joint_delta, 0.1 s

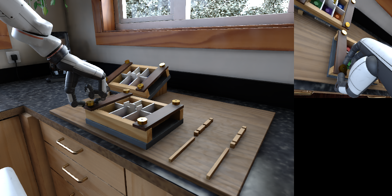R joints -42 -8 133 -59 49 72, 449 224 87, -1 -1 -100, 98 -20 -1, 15, tips 24 41 155, 25 92 156, 9 62 105, -14 57 93, -30 55 85. Torso joints 520. Base. Camera 146 -382 334, 65 68 -33, 71 -70 -3

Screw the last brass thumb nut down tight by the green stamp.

R550461538582359349497t500503500i500497501m500500500r500500500l500500500 B500500500
